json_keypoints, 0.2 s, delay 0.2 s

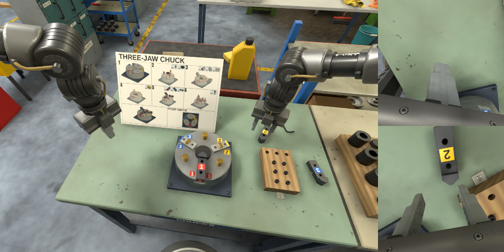R 559 -286 77, -1 0 -100, -48 -88 0, 50. L 475 250 172, 0 0 -100, 78 -62 0, 0. Base. Camera 126 0 652, 62 0 -78, -1 -100 0
{"right": {"points": [559.5, -285.8, 197.3, 575.7, -255.0, 77.3, 542.1, -316.3, 77.3]}, "left": {"points": [475.4, 249.7, 291.9, 483.3, 243.7, 171.9, 467.6, 256.1, 171.9]}, "base": [0.0, 0.0, 0.000]}

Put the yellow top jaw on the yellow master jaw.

{"right": {"points": [585.6, -323.8, 180.2, 603.9, -293.5, 60.3, 567.2, -353.0, 60.1]}, "left": {"points": [475.5, 249.7, 291.8, 483.4, 243.7, 171.8, 467.7, 256.2, 171.8]}, "base": [-0.1, 0.0, 0.000]}
